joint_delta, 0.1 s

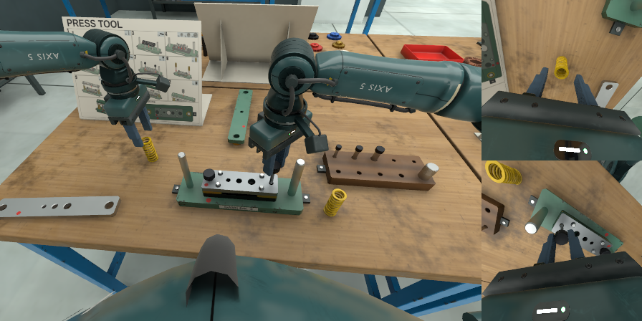R joints 86 35 -85 111 -92 93 -139, 407 -103 971, 1 1 -100, -57 82 0, 24. L joints 104 30 -119 73 -72 73 -62, 564 205 943, 0 0 -100, -98 17 0, 52. Torso joints 398. Base. Head -5 48. Camera 108 -7 1325, 67 -6 -74, -9 -100 0

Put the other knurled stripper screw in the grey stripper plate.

R493500495500492494499477 B500500500
